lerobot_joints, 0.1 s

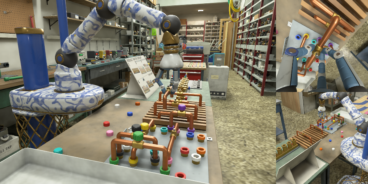R joints 1 42 -15 72 11 65 -16, 627 -94 151, 5 -1 -100, 100 0 5, 11, tips 0 -30 146, 4 2 146, -6 3 145. Torso joints 591. Base. Camera 734 -857 338, -30 92 -24, 95 31 -1
{"j1.pos": 0.8, "j2.pos": 42.0, "j3.pos": -14.8, "j4.pos": 71.7, "j5.pos": 11.1, "j6.pos": 64.5, "j7.pos": -16.2, "grip.pos": 8, "thumb_x.pos": 0.0, "thumb_y.pos": -29.8, "thumb_z.pos": 145.8, "index_x.pos": 4.4, "index_y.pos": 2.3, "index_z.pos": 146.2, "middle_x.pos": -5.7, "middle_y.pos": 2.5, "middle_z.pos": 145.4, "t1.pos": 591.5, "forward.pos": 0.0, "left.pos": 0.0, "turn_left.pos": 0.0}

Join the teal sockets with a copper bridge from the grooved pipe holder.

{"j1.pos": 1.1, "j2.pos": 42.0, "j3.pos": -14.8, "j4.pos": 71.7, "j5.pos": 11.2, "j6.pos": 64.6, "j7.pos": -16.4, "grip.pos": 14, "thumb_x.pos": 0.0, "thumb_y.pos": -8.8, "thumb_z.pos": 137.2, "index_x.pos": -20.0, "index_y.pos": -11.8, "index_z.pos": 125.7, "middle_x.pos": 18.7, "middle_y.pos": -10.3, "middle_z.pos": 126.2, "t1.pos": 591.5, "forward.pos": -0.5, "left.pos": -12.9, "turn_left.pos": 0.0}
